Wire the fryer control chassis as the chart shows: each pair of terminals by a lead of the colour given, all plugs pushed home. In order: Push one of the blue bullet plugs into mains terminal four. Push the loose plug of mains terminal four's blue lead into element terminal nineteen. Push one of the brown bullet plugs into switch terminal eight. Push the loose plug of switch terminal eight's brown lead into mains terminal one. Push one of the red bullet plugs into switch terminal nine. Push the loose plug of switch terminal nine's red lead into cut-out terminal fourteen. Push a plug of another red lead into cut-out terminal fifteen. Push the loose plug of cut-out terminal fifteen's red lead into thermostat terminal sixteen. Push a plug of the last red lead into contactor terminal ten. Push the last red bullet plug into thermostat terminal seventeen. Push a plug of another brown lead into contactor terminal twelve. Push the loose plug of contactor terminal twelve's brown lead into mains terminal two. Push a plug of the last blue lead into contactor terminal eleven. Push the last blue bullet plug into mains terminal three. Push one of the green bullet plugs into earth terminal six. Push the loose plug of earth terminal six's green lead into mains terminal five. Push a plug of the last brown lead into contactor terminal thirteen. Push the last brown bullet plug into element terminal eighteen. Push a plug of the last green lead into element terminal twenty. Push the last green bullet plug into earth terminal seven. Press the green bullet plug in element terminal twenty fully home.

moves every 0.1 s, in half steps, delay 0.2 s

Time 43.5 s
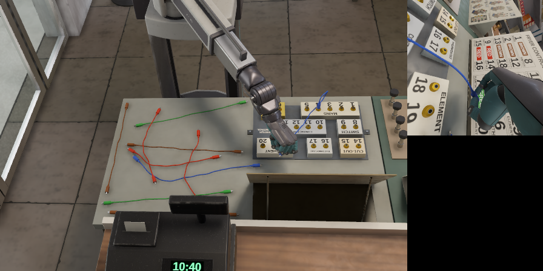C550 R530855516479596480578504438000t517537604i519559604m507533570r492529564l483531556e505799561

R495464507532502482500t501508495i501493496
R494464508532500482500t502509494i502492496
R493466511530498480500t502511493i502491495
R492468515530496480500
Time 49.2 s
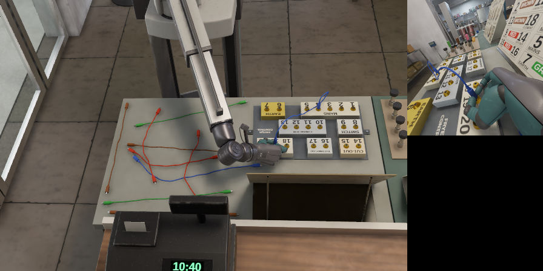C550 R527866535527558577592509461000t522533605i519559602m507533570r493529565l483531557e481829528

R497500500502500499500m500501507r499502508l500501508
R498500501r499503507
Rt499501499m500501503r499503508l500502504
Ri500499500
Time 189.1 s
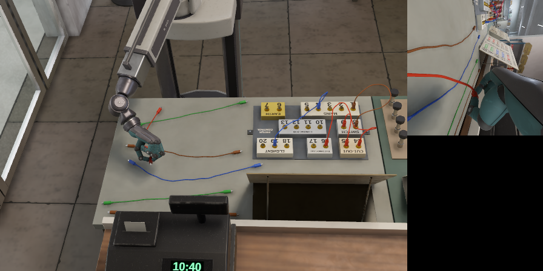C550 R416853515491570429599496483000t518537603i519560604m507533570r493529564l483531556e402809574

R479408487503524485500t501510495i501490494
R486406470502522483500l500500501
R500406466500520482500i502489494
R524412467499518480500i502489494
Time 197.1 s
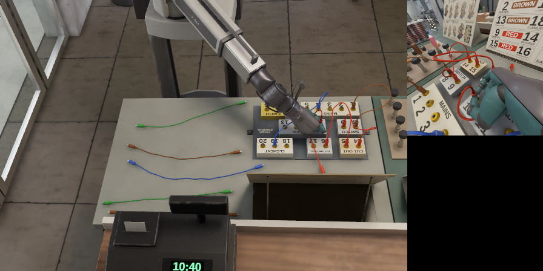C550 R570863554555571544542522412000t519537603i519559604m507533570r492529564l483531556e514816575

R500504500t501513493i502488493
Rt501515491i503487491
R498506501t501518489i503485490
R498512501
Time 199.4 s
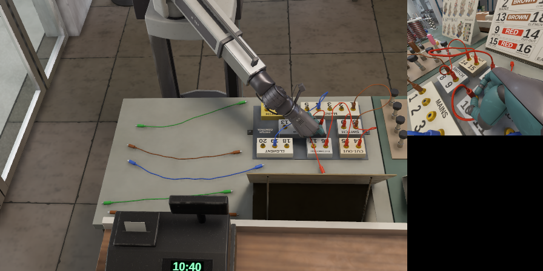C550 R570866553555571543541522412000t517538605i519556601m507533574r492529566l482531559e514818574

Rt500492500i499503501m499502504r499502505
Rt501495500r499502505l500501503
hold
Rl500501502
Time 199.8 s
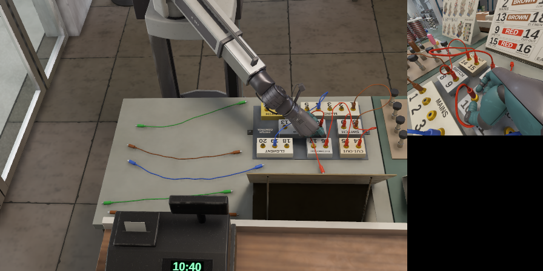C550 R569866553555572543542522412009t517527604i518567605m507535585r491531577l482532569e514818575

Rr500501501
R504498502t500503500i501496499r500500499
R512488505501498502500t500504500i501495499l501500500
R511486504t500504500i501495499r500499498
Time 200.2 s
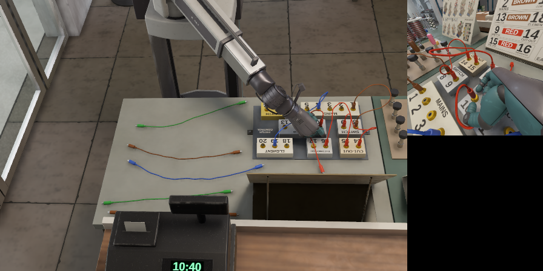C550 R569866553555572543541522412011t518525604i518567606m506536586r491532580l482532571e514818575

R504492499500500497500t500504500i501495499
Ri501495499
Rt499503500i500495499
Rt500503500i500495499
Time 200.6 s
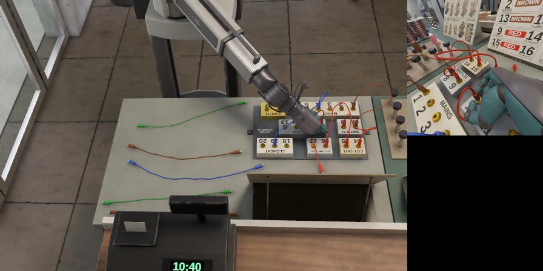C550 R572864554554572544542522412005t518529604i519562605m506536586r491532579l482532571e516816575

Rt500504500i499500500
Rt501505498i501495497
Rt501514492i503486490m501499497r500499496l501500497
R497500500502502499500t503521485i505479482m501498496l501499496
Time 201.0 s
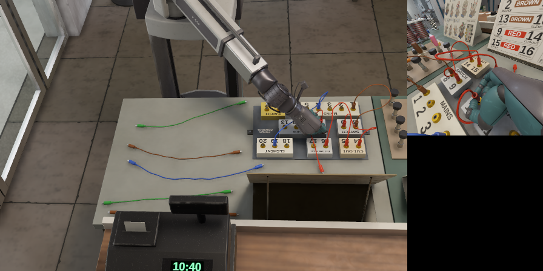C550 R572864554555571544542522412000t517533604i519558604m506536586r491531579l482532570e516816575

Rt503522484i505479481m500498496r500499496l502499496
Rt503523484i505478481m500498496r500499496l502499496
Rt504523485m500498496r500499496l501499496
Rm500499496r500499496l501499496
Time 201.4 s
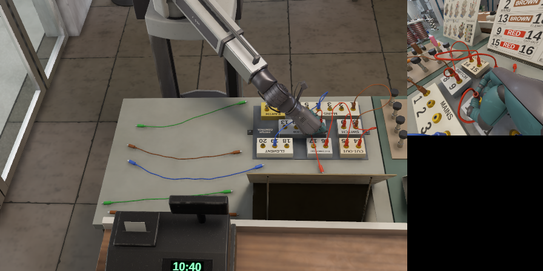C550 R572864554555571544541522412000t517536603i520556603m507534583r491531576l483531567e515816575

Rm500499496r500499496l501499496
R499506498t504522483m500499496r500499496l501500497
R497516497m500499496r500499496
R496524498m500499496r500499496l500501499
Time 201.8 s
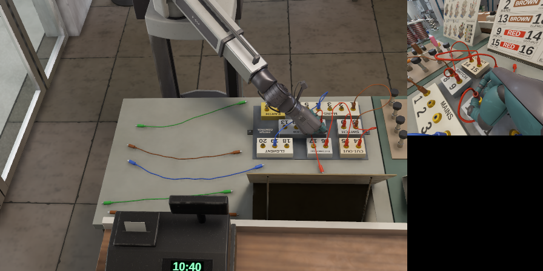C550 R572864554555571544542522412000t517537604i520557603m507532578r491529571l484530561e515816575

R497528500
R496528501m500500497r500500496l500501499
hold
hold
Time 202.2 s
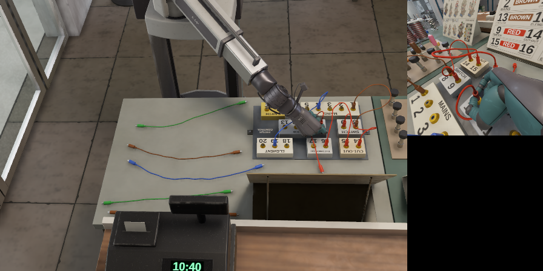C550 R572865554555571543541522412000t520537603i520556603m507531574r492528568l484530558e516818574

R498520504t500523483m500501498r500501497l499500501
R497512503
R497504503
R497504503
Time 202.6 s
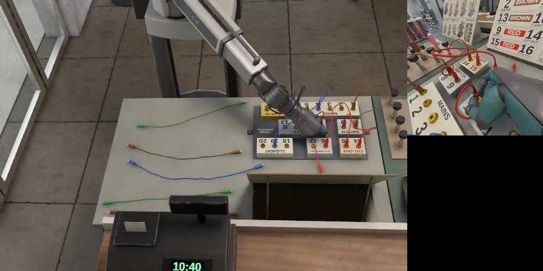C550 R572866554555572543541521411000t521537603i520556602m507532571r491528566l484531556e516818575

R497504503503500497500
hold
hold
R496506501t500513492i502487491r500500499l500500501
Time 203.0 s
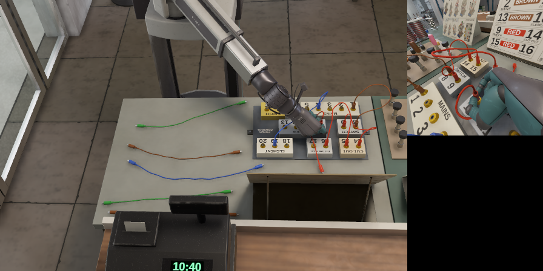C550 R571866554555571543542522412000t520537604i520556603m507532570r492529565l483531556e516818575

R496508501t501500500i500500499r500500501l501500500
Rt500499500i500501500r499500500l501500500
R497506500r500500499l499500500
Rt499499499r500500499l499500500
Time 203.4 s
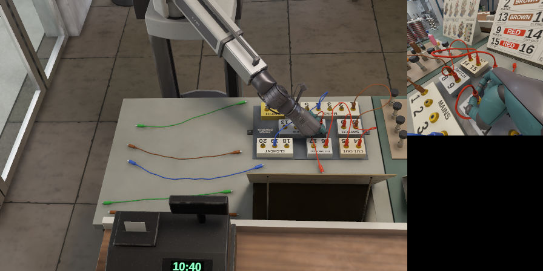C550 R571866554555571544542522412000t521536604i520558603m507532570r492529566l484531556e515818574

Rt499499499i499500500
Rt499495500i499504501m500500501r500500501l500500502
Rt497491501i498509502m500501508r500501507l500500506
Ri498510502m500500509r500501508l499501513
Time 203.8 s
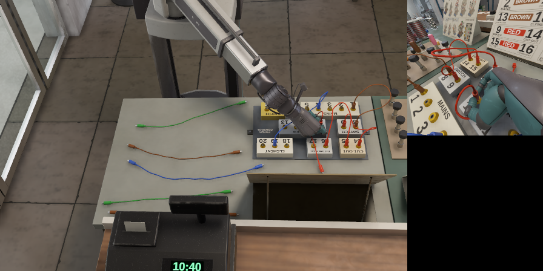C550 R571866554555571544542522412000t521534604i519559603m507532570r491528565l483531555e515818574

Rt498498500i499505501m500502510r500502507
R496502498t499500499m500501505r500502507l497503515
R485488494502502496500t499499499i500501500m500501503r500503508l498504512
R475470489498504494500m500501503r500504507l499504509
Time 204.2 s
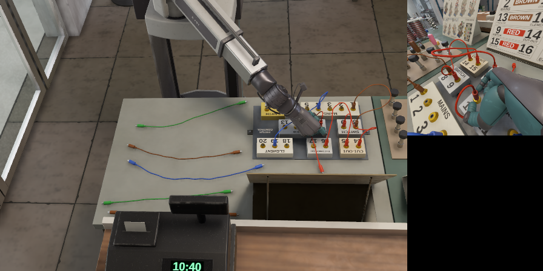C550 R571866554555572543542522412009t518527604i517569605m507533580r491529574l482531566e515818575

R469442484495506494500r500501502l501500500
R469424484492504494500m500501503r500499498l501499498
R478424489483496496500m500501503r500499497
R488430495476488499500r500499498l501499498
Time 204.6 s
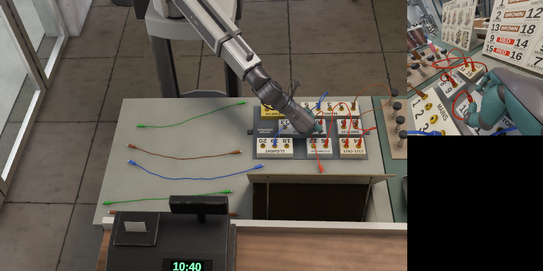C550 R566856551558571540539518410012t517526604i517570605m507534583r491532581l481534574e510813575

R495440497471482503500m499501502l501499498
R499448496470480504500m499501501r500500499l501500498
R501452494470480504500
R498454491470480504500
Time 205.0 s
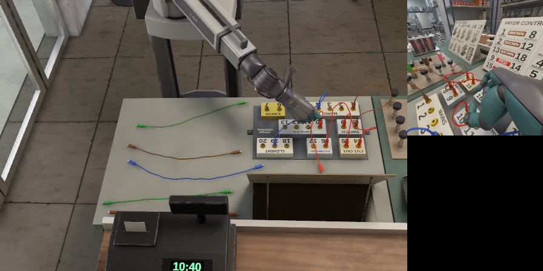C550 R564843550555577532547503412012t517526604i517570605m507535586r492531579l481532572e507801577

R499458486471480506500
R499462480472480507500
R500476469472480507500
R501490460472480510500
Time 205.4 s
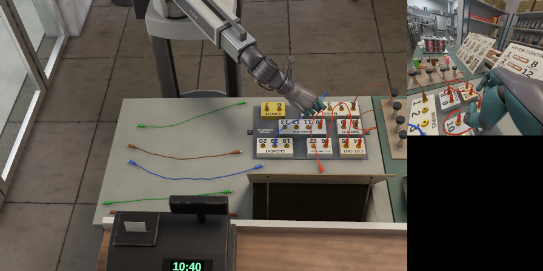C550 R564832547546586520562485423012t517526604i517570605m506536586r492532578l481533571e507792577

R501502457473482512500
R500506456472482513500
R500508456472480513500
R501512457475480513500
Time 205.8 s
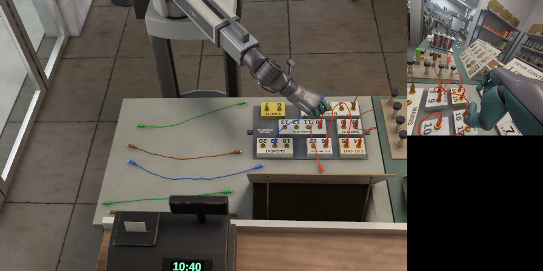C550 R564831538536593507574475438012t517526604i517570605m506536586r492532578l481533571e509789571

R500514459475480513500
R500512459473480515500
R500512459473478515500
R501514460476478515500
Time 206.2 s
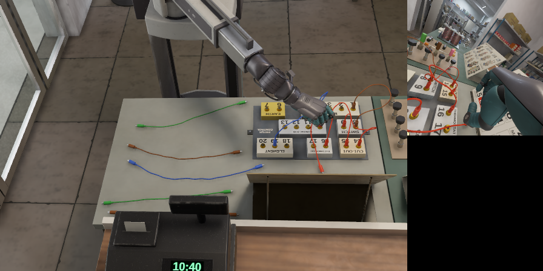C550 R564834529526596492586473456012t517526604i517570605m506536586r492532578l481533571e511790563

R502516459476478515500
R502516459476478515500
R500518459476478515500
R500522459476478515500
